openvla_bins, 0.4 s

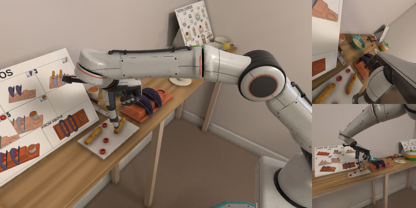R -124 30 850, 9 81 59, 27 -59 76, 73, tips 21 2 177, 22 131 178, 9 62 106, -14 57 93, -30 55 85. Base. Camera 1491, 9 -79 -60

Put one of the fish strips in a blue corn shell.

119 138 130 124 127 124 138 128 128 128 128 128 128 128 128 128 128 128 128 128 128 128 128 128 128
